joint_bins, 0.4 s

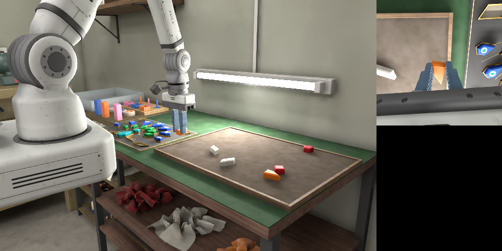R joints -16 35 126 -1 20 5, 462 114 67, 0 0 -100, -20 98 0, 23. Torso joints 508. Base. Camera -53 -733 355, 53 81 -27, 83 -55 -3

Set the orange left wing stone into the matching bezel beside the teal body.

105 127 130 131 127 90 31 128 128 128 128
